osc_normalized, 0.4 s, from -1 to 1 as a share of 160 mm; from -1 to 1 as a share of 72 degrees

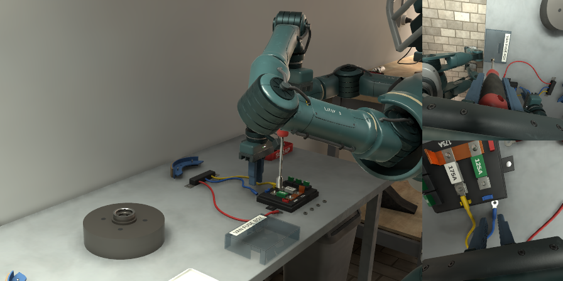R 494 44 48, 0 -1 -100, -1 100 -1, 20. L 291 244 311, 0 0 -100, 99 -12 0, 34. Base. Camera -339 1278 652, 60 -74 -31, -77 -64 2

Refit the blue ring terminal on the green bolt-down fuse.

[-0.006, 0.014, -0.054, 0.000, 0.001, -0.111, 0.63, 0.000, 0.000, 0.000, 0.000, 0.000, 0.000, 1.00, 0.000, 0.000, 0.000]
